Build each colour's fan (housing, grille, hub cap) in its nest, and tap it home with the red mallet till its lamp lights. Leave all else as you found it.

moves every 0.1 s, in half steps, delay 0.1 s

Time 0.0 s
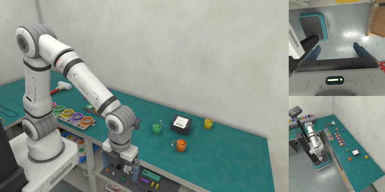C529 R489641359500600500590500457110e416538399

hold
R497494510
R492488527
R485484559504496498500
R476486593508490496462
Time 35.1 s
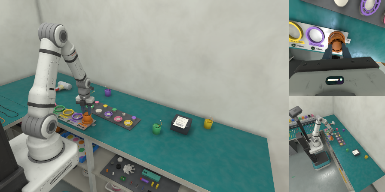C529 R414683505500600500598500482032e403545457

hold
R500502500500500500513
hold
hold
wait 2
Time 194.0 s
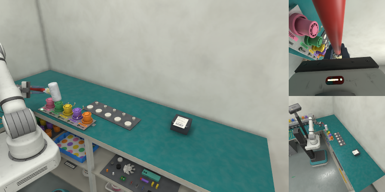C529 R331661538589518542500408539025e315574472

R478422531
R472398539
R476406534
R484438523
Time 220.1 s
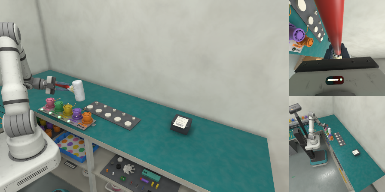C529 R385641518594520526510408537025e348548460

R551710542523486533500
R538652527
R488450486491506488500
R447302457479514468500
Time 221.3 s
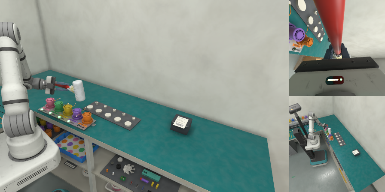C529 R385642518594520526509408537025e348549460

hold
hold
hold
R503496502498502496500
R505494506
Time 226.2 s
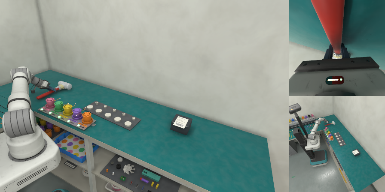C529 R315698603554571545417536544025e323619501

hold
hold
hold
R500494500
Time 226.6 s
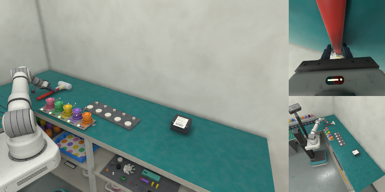C529 R315699602554572544417536543038e323619501

R494472495
R486446489
R479416481
R479398481
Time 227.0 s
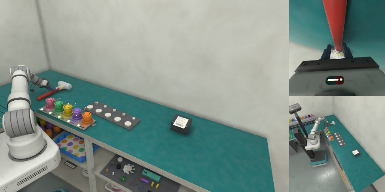C529 R313691601554572544417536543038e322611499

R481390483
R482396484
R487418487
R491444493
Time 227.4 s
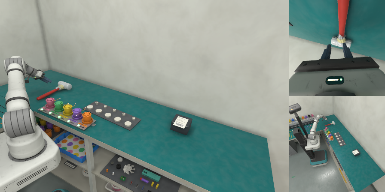C529 R309670598554572544417536543038e322598494

R497472498
hold
hold
hold
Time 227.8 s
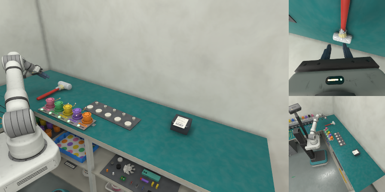C529 R309664597554572544417536543038e322597493

hold
hold
hold
hold
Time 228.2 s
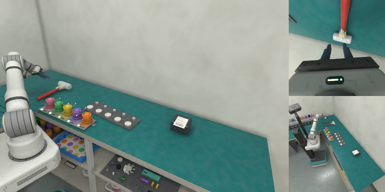C529 R309665597554572544417536543038e322597493

hold
hold
hold
hold
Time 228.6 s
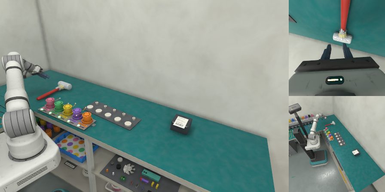C529 R309665597554572544417536543038e322597493

done
